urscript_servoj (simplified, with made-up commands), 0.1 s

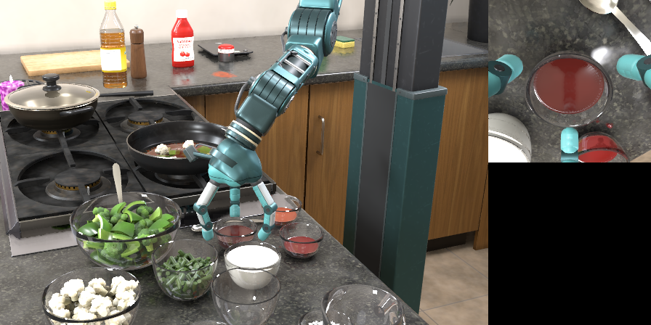R joints -41 38 46 -29 -55 -131, 526 328 39, 0 0 -100, -100 -5 0, 91, tips 0 -54 153, 47 27 152, -47 27 152. Torso joints 845. Base. Camera 1029 1269 582, -45 -81 -37, -88 48 1
servoj([-0.7129, 0.6704, 0.8030, -0.5077, -0.9547, -2.2872])
rq_move(98)
set_thumb([0.000, -0.054, 0.153])
set_index([0.047, 0.027, 0.152])
set_middle([-0.047, 0.027, 0.152])
set_torso([0.845])
set_base([0.000, 0.000, 0.0000])

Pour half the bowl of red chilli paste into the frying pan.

servoj([-0.7128, 0.6800, 0.7490, -0.5244, -0.9144, -2.2592])
rq_move(128)
set_thumb([0.000, -0.044, 0.153])
set_index([0.038, 0.022, 0.152])
set_middle([-0.038, 0.022, 0.152])
set_base([0.000, 0.000, -0.0002])
